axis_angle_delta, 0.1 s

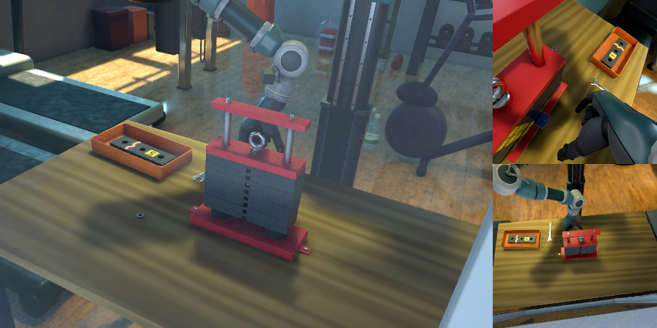R 374 -66 923, 18 42 -89, 8 -91 -42, 47, tips 15 3 127, 15 86 122, 6 44 74, -10 41 66, -22 39 59. Base. Camera 1184 241 1395, -80 -35 -49, -44 90 7

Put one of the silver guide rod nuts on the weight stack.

position: -2.1 -1.3 -2.2; rotation: -0.78 0.40 -0.48 5.4; gripper: 4.1; thumb: 0.0 0.1 -0.3; index: 0.1 -1.1 -1.4; middle: 0.0 0.0 0.0; ring: 0.0 0.0 0.0; little: 0.0 0.0 0.0
base: 0.0 0.0 0.0
